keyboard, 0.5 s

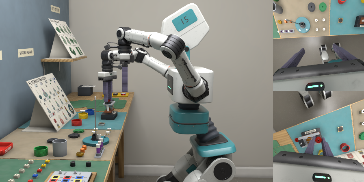R -170 354 1941, 0 100 0, -50 0 -86, 28. L -57 233 1604, 0 100 0, -5 0 100, 128. Base. Camera 476, 0 15 99, 100 0 0

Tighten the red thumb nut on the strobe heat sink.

R> d1 s1 e62 z13
